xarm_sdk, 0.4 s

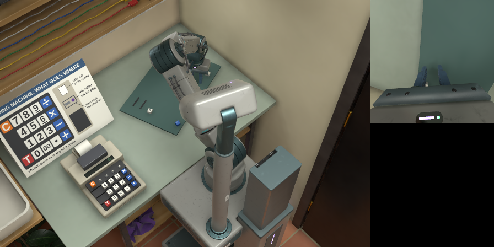R 490 -240 61, 0 0 -100, 82 57 0, 28. Base. Camera -530 623 1674, 45 -35 -82, -65 -76 -3
arm.set_servo_cartesian([490.2, -239.9, 60.7, -179.9, -0.1, 124.7])
arm.set_gripper_position(215)
base.move(0.0, 0.0, 0.0)

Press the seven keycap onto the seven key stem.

arm.set_servo_cartesian([510.6, -319.9, 50.7, -179.9, 0.2, 116.1])
base.move(0.0, 0.2, 0.0)
